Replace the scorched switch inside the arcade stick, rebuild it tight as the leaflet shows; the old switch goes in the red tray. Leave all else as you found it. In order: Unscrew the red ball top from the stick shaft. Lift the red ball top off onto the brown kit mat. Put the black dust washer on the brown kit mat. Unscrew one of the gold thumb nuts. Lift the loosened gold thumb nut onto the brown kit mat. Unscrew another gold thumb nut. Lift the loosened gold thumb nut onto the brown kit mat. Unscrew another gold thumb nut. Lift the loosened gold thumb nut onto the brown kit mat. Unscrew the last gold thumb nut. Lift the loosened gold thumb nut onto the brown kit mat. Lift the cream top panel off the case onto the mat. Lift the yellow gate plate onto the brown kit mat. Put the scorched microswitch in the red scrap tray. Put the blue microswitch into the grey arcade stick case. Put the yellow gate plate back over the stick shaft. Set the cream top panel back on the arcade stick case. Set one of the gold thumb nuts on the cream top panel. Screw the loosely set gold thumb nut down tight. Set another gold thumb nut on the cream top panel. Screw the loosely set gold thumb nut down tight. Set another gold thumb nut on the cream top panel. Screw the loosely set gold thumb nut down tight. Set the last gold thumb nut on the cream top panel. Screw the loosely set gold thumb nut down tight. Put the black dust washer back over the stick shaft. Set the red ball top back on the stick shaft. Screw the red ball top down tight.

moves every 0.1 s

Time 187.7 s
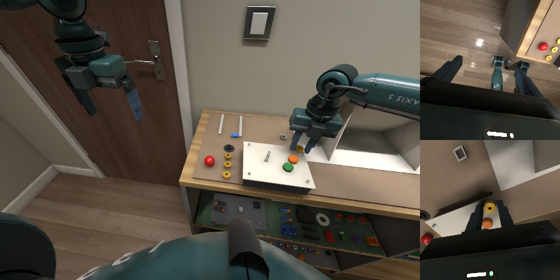C545 R570595334500600500595500470031e616533275 L445559328500600501599500484110e393494274

R500500500500552500500
R500500500500551499500e499497501
R500500500500551499500
R500500500500551500500
R500500500500551500500e500496499
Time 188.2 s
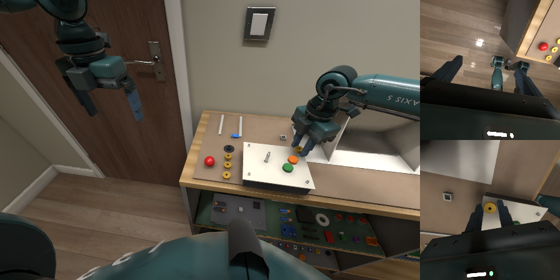C545 R570595334500600500518500402031e616533275 L445559328500600501599500484110e393494274

R500499500500552500500
R500500500500552500500
R500500500500551500500
R500500500500551499500
R500500500500551499500e499495500
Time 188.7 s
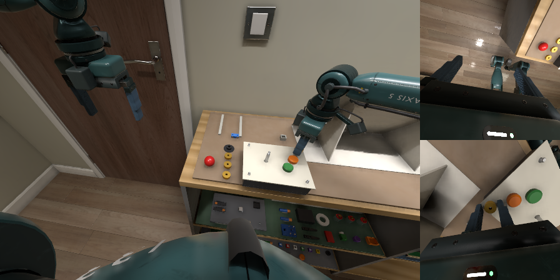C545 R570595334500600500428500430031e616531275 L445559328500600501599500484110e393494274

R500500500500551500500
R500500500500551500500
R500500500500540500500
R499500500500519500500
hold
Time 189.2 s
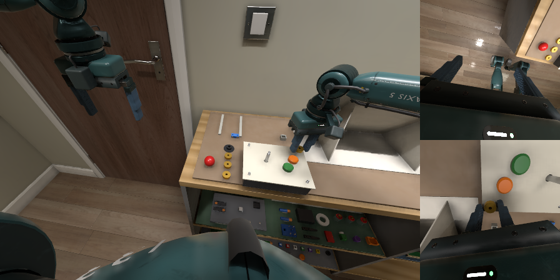C545 R570595334500600500401500489031e616530275 L445559328500600501599500484110e393494274

R500500500
R500500500500500500489
hold
hold
hold
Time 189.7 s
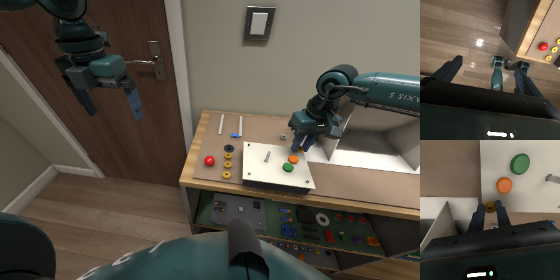C545 R570595334500600500401500489024e616530275 L445559328500600501599500484110e393494274

R500500500500488500500
R500500500500467500494e500499500
R500500500500453500500
R500500500500449500500
R500500500500449500500
